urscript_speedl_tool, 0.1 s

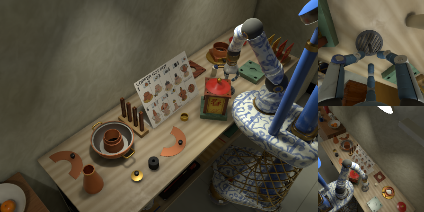R 444 1238 1378, 8 99 11, 57 -14 81, 34, tips 0 -25 146, 22 13 147, -21 12 147. Base. Camera 1339, 0 73 68, 100 0 0

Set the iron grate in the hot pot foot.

speedl(in_tool([0.002, -0.005, 0.073, 0.00, 0.00, 0.00]), a=5)
rq_move(198)
set_thumb([0.000, 0.023, -0.001])
set_index([-0.026, -0.015, -0.002])
set_middle([0.022, -0.014, -0.001])
set_base([0.000, 0.000, 0.00])
